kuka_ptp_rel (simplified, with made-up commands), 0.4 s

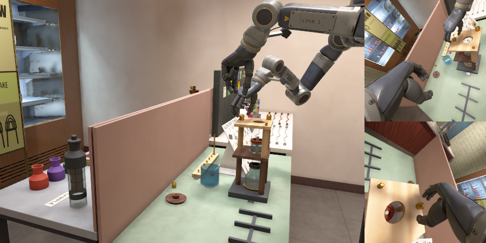R joints 11 35 -63 101 15 -78 5, 453 58 347, 21 -13 -97, 62 78 3, 51, tips 15 14 125, 24 80 125, 6 80 126, -10 40 66, -22 39 60. L joints 93 85 -82 100 108 -68 -35, 419 368 474, 0 0 -100, -77 64 -1, 34, tips 15 -22 124, 24 -71 125, 6 -72 125, -10 -40 66, -21 -39 59. Torso joints 760. Base. Camera 263 1254 559, 35 -91 -21, -93 -36 1

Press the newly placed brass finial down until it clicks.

R: PTP_REL {A1 -4.82, A2 6.67, A3 6.96, A4 -5.13, A5 9.97, A6 -1.95, A7 0.64}
R: GRIP(50.8)
L: PTP_REL {A1 -0.01, A2 0.03, A3 0.01, A4 0.04, A5 -0.01, A6 0.01, A7 0.06}
L: GRIP(34.6)
